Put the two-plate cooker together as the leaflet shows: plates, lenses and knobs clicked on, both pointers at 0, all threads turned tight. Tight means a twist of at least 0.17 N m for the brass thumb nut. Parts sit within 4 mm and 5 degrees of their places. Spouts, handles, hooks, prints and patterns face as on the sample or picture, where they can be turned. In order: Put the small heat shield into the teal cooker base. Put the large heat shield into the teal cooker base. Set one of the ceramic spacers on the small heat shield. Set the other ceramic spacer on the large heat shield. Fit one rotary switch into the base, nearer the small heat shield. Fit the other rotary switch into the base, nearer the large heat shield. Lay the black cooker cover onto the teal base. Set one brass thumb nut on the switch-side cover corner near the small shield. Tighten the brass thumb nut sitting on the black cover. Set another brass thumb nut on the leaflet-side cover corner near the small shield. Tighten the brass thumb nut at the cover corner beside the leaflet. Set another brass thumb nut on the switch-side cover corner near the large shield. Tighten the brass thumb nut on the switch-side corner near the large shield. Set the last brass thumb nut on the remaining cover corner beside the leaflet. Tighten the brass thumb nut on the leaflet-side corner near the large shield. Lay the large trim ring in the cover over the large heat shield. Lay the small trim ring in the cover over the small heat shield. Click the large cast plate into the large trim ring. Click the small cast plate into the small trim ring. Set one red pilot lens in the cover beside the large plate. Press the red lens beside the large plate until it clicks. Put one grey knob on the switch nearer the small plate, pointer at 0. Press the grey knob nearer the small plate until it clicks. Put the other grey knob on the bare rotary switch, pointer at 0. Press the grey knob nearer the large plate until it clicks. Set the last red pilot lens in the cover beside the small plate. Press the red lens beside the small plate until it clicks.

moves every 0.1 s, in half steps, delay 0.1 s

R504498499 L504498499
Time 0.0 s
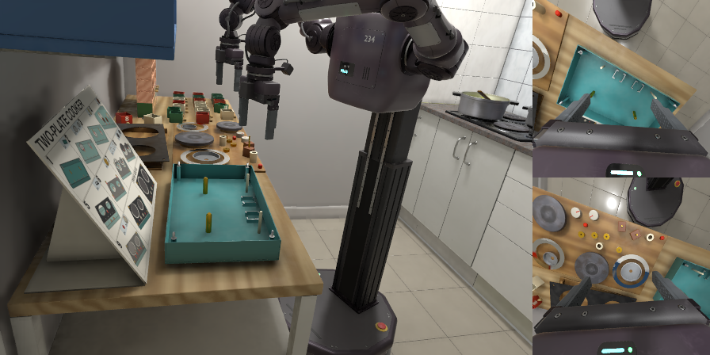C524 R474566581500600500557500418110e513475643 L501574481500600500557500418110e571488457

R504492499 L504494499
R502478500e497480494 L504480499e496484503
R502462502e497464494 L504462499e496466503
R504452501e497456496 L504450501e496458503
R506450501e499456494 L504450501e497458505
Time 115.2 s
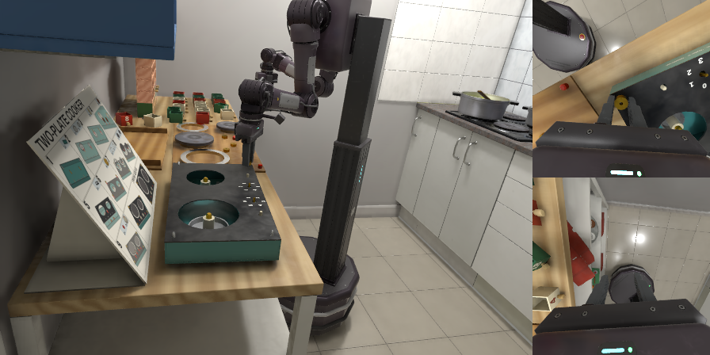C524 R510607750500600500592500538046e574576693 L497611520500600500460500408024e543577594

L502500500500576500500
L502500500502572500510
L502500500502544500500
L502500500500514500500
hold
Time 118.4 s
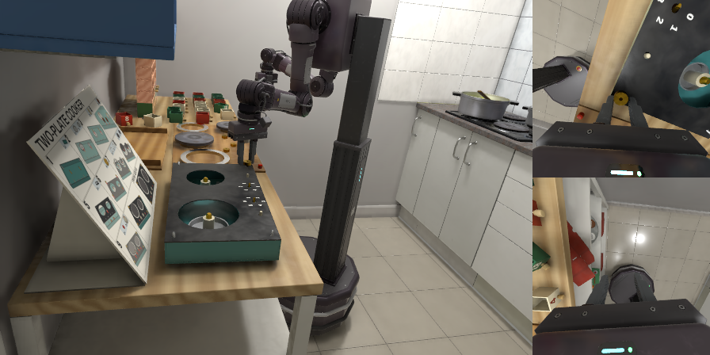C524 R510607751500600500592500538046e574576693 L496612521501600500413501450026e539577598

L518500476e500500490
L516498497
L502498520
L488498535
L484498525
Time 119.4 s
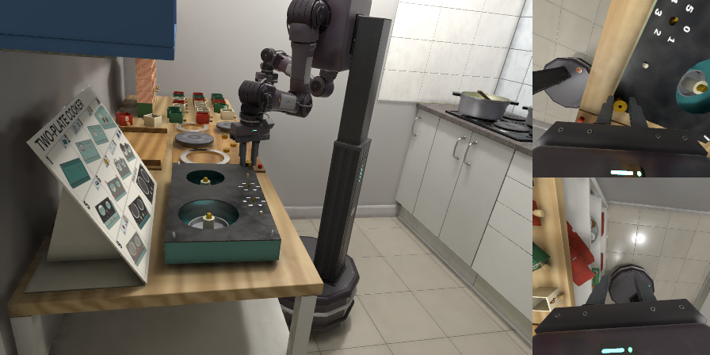C524 R510607750500600500592500538046e574576693 L498612518501600500413501450026e539577596

L502500510
L491500516
L492498514
hold
hold
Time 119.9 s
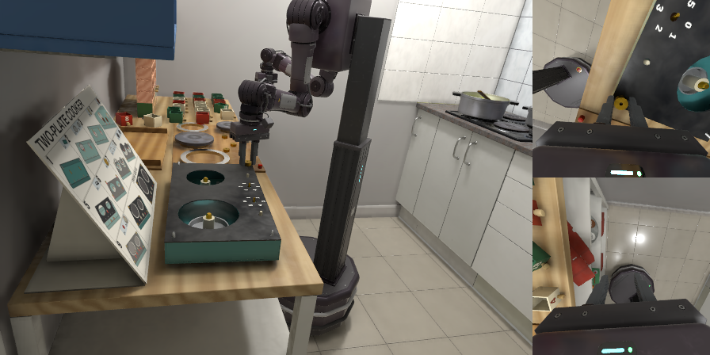C524 R510607750500600500592500538046e574576693 L497612520500600500413500450026e539577597

hold
hold
L506500501
L509500504
L501498516
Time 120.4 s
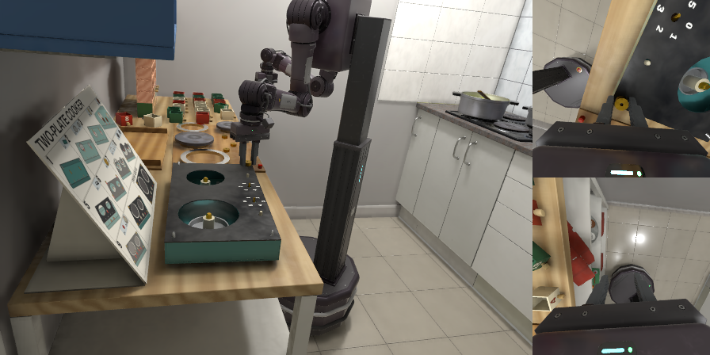C524 R510607750500600500592500538046e574576693 L498612520500600500413500451026e539577597

L493498526
L489498516
L491498498
L507500470
L524500453
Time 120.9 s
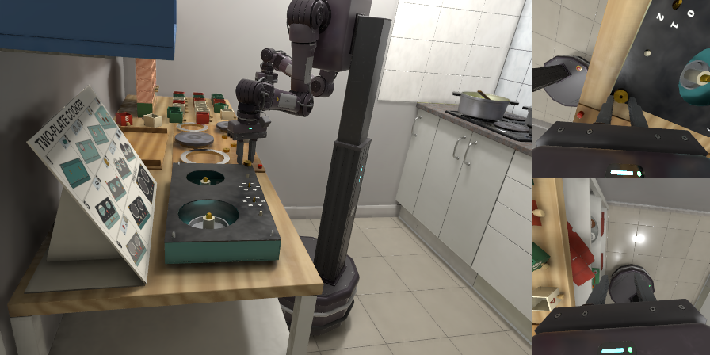C524 R510607751500600500592500538046e574576693 L496612522501600500413501450027e540577598

L524500465
L517500495
L500500531
L479496549
L478496535
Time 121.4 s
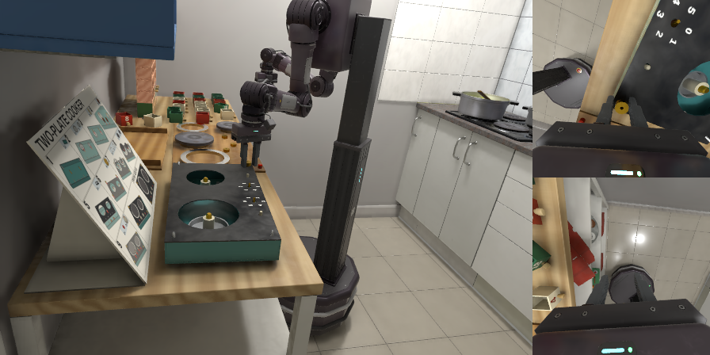C524 R510607750500600500592500538046e574576693 L498612520500600500413500450027e539577598

L489496504
L509498470
L526500452
L524500465
L515500495
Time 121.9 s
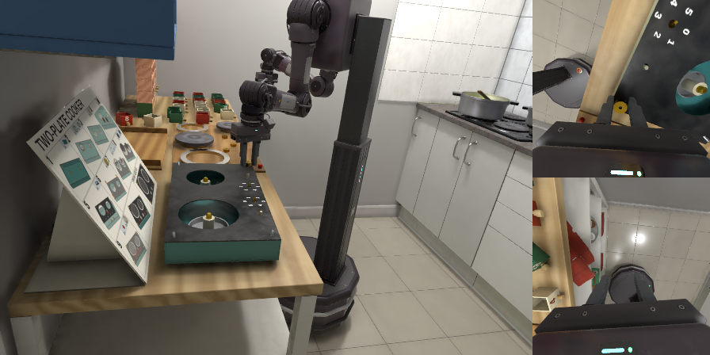C524 R510607751500600500592500538046e574576693 L499612517500600500413500450026e538577596

L498500531
L479498549
L478496537
L487496505
L508500468
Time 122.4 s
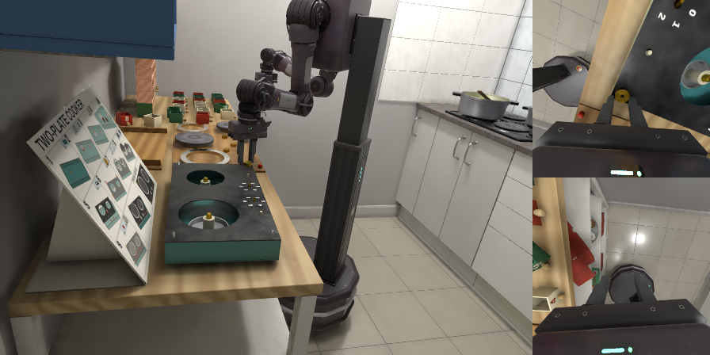C524 R510607751500600500592500538046e574576693 L495612523500600500413500450026e540577599

L525502450
L524500465
L515500495
L498500531
L481498548e524498522
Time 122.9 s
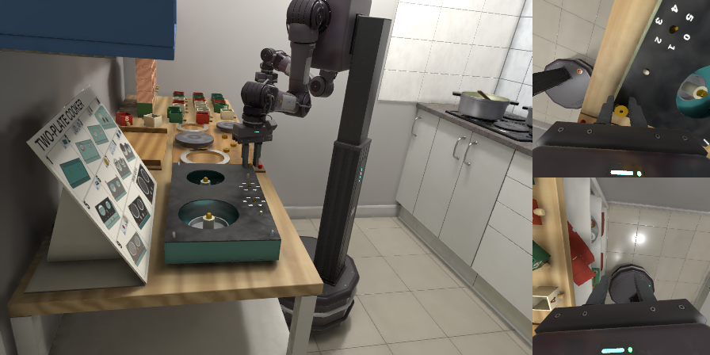C524 R510607750500600500592500538046e574576693 L499612517500600500413500450027e538577596

L480496534
L489496504
L507498470
L524500453
L526500463
